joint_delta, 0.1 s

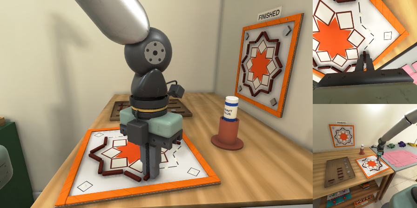R joints 0 27 11 115 -8 39 -37, 495 70 798, 0 0 -100, 79 -61 0, 7. Torso joints 403. Base. Camera 492 -230 1024, 5 96 -29, 100 -5 -1

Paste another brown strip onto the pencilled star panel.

R505502503500505499494511 B500500500
